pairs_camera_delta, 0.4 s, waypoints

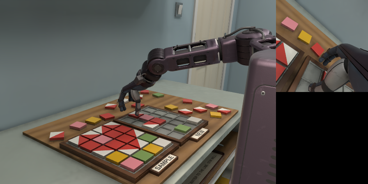R -27 61 871, -4 96 27, -75 -21 63, 50, tips 13 8 105, 20 71 106, 6 71 105, -8 34 55, -18 33 50. Base. Camera 360, 4 -96 -27

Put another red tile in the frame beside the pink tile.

position x=-84 y=-1 z=+50 rotation rx=-0.4 ry=+8.1 rz=+2.7 grip=+1 thumb thumb_x=+0 thumb_y=+0 thumb_z=+0 index index_x=+0 index_y=+0 index_z=+0 middle middle_x=+0 middle_y=+0 middle_z=+0 ring ring_x=+0 ring_y=+0 ring_z=+1 little little_x=+0 little_y=+0 little_z=-1 | base forward=+0 left=+0 turn_left=+0.0
